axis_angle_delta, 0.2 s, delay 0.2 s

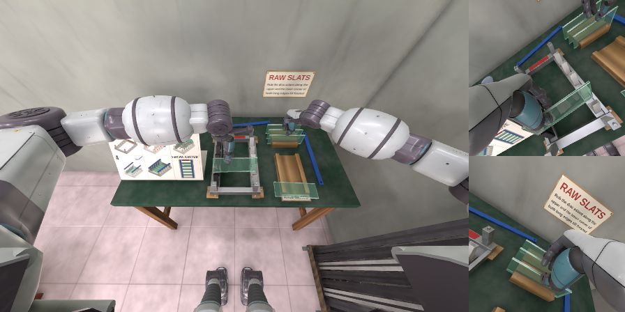R 715 -285 125, 6 0 -100, 100 -1 6, 13, tips 21 41 152, 34 74 154, 9 75 154. L 506 28 152, -42 0 -91, -91 0 42, 0, tips 22 -48 153, 34 -69 154, 9 -66 154. Base. Head 0 54. Camera 115 0 728, 58 0 -81, 0 -100 0

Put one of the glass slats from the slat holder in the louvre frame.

right position: 0.3 -0.9 -1.4; rotation: 0.03 1.00 0.00 3.7; gripper: 1.7; thumb: 0.0 -0.2 0.1; index: 0.0 0.2 0.0; middle: 0.0 0.2 0.0
left position: 0.1 0.0 0.1; rotation: -0.51 0.84 -0.18 0.2; gripper: 0.1; thumb: 0.2 -2.2 -0.8; index: -0.2 1.2 -0.5; middle: -0.1 0.8 -0.4
base: 0.0 0.0 0.0
